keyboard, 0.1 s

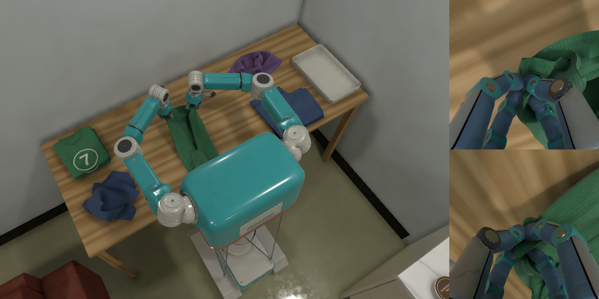R -158 1460 1023, -14 99 7, -64 -4 -77, 3, tips 0 -6 123, 8 0 121, 0 11 118, -10 0 123. L -284 1459 972, 0 99 17, 63 -13 76, 0, tips 0 7 124, 8 0 124, 0 -7 124, -12 0 120. Base. Camera 2351, 0 88 47, 100 0 0

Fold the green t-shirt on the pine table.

R> d3 r6 s4 x3 L> d1 r6 s5 x1
